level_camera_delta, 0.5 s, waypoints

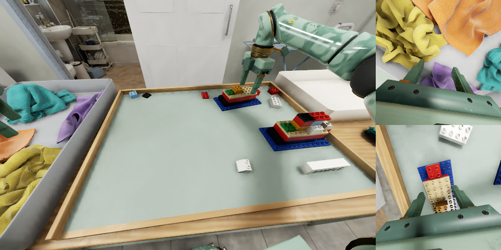R 256 271 488, 0 100 -1, 26 -1 -96, 69. L -468 237 232, 0 100 0, -62 0 78, 69. Base. Head -14 46. Camera 352, 0 72 69, 100 0 0

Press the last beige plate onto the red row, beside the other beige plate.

R500496500500500500469 L500500500 B500500500
